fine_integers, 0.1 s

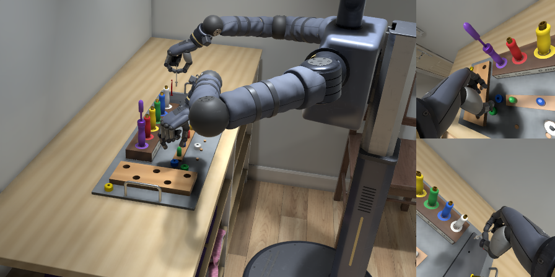R 633 -84 156, 12 5 -99, 91 39 13, 0, tips 18 37 106, 19 51 108, 6 44 69, -10 41 61, -21 40 55. L 466 268 86, -4 4 -100, -75 -66 0, 21, tips 15 -22 124, 15 -72 125, 6 -43 74, -10 -40 66, -22 -40 59. Base. Camera -101 1437 854, 32 -81 -50, -92 -39 5
63289,-8382,15568,16865,25625,1626,0,1767,3654,10621,1919,5112,10770,630,4367,6888,-987,4088,6137,-2107,4021,5538,46553,26774,8560,-28385,12869,830,2101,1495,-2177,12413,1542,-7240,12537,607,-4314,7427,-1015,-4042,6554,-2168,-3957,5917,0,0,0

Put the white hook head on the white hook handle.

63545,-4817,18779,16867,25622,1616,0,1729,3796,10488,1935,4936,10658,620,4358,6914,-1004,4050,6151,-2066,4017,5531,46562,26789,8602,-28387,12872,826,2123,1507,-2163,12415,1534,-7213,12532,599,-4329,7454,-1023,-4088,6509,-2142,-3960,5926,1,0,-1
